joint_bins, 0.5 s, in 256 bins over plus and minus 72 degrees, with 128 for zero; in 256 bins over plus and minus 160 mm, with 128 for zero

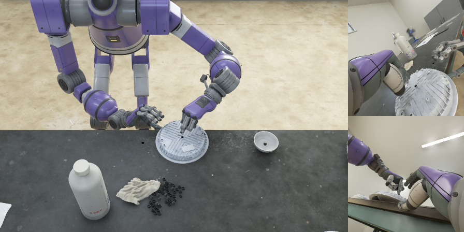R joints 43 2 -50 86 -1 39 8, 435 203 23, 57 82 0, 0 0 100, 50, tips 15 14 125, 21 79 125, 4 79 125, -12 80 122. L joints 34 50 18 113 96 -60 -40, 505 286 66, 36 -36 -86, -61 61 -51, 0, tips 21 -44 80, 18 -47 124, 6 -44 74, -10 -40 67. Torso joints 260. Camera 1236 244 1003, -65 1 -76, 0 100 1

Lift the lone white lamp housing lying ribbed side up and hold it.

128 128 128 127 128 129 128 133 128 128 128 128 128 128 128 128 128 128 128 128 123 123 128 125 128 129 119 0 128 128 128 128 128 128 128 128 128 128 128 128 128
